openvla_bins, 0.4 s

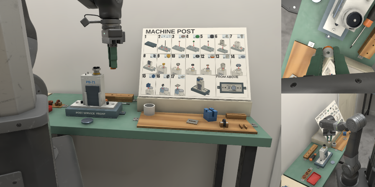R -100 -106 729, 1 96 28, -38 -26 89, 18. Camera 303, -1 -96 -28

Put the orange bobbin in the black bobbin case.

82 102 138 128 128 128 20
